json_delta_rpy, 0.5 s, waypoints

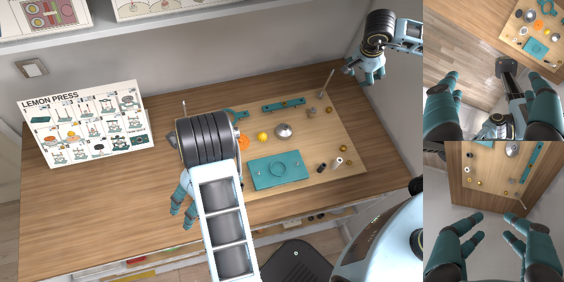R 410 -384 1279, -7 -28 -96, 97 -24 0, 32, tips 19 -24 131, 19 25 131, -19 25 131, -19 -24 131. L 413 259 1467, 0 0 -100, 0 -100 0, 112, tips 19 66 131, 19 -66 131, -19 -66 131, -19 66 131. Base. Camera 270 383 2047, 33 -32 -89, -69 -73 0

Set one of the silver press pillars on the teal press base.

{"right": {"position": {"x": 93.4, "y": -148.7, "z": -146.1}, "rotation": {"roll": -5.1, "pitch": 1.4, "yaw": 0.0}, "grip": 0.27, "thumb": {"thumb_x": 0.0, "thumb_y": 1.2, "thumb_z": -0.1}, "index": {"index_x": 0.0, "index_y": -1.5, "index_z": -0.1}, "middle": {"middle_x": 0.0, "middle_y": -1.5, "middle_z": -0.1}, "ring": {"ring_x": 0.0, "ring_y": 1.4, "ring_z": -0.1}}, "left": {"position": {"x": 0.9, "y": -0.4, "z": -0.3}, "rotation": {"roll": 0.0, "pitch": 0.1, "yaw": 0.0}}, "base": {"forward": -0.1, "left": 0.1, "turn_left": 0.0}}
